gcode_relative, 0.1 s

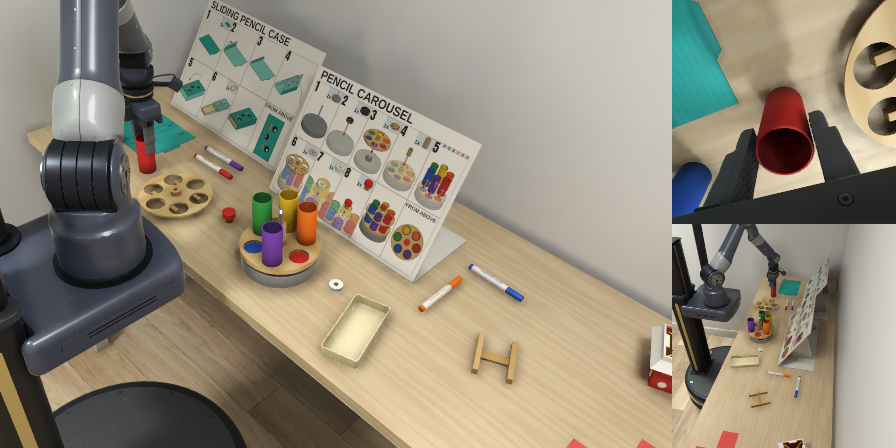R 349 323 73, 0 0 -100, -9 -100 0, 41. Base. Camera -305 -831 907, 59 50 -63, 69 -72 7

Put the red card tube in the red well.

G91 G1 X0.0 Y0.0 Z0.0 A0.0 B0.0 C0.0 S35.0
